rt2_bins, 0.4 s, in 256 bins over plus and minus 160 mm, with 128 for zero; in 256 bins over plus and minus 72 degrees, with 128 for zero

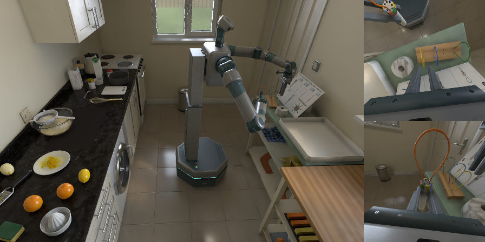R 469 -44 15, 32 84 -43, 93 -36 -1, 24. L 677 -26 76, 0 -1 -100, 24 97 0, 22. Base. Camera -370 -1618 950, 7 81 -58, 100 -8 2

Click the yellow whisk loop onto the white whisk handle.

0 128 128 128 128 128 128 227 128 128 105 128 128 128 211 128 128 128
